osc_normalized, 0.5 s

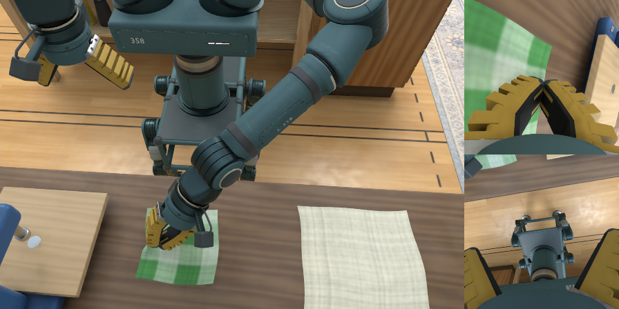R 532 -65 277, 0 0 -100, 0 -100 0, 87. L 698 35 43, 45 -55 -70, 8 -76 64, 0. Camera 909 203 671, -54 -7 -84, -8 100 -3

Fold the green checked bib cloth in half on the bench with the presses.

[0.000, 0.000, 0.000, 0.000, 0.000, 0.000, -1.00, 0.004, -0.069, 0.002, 0.426, 0.093, -0.054, 0.45]
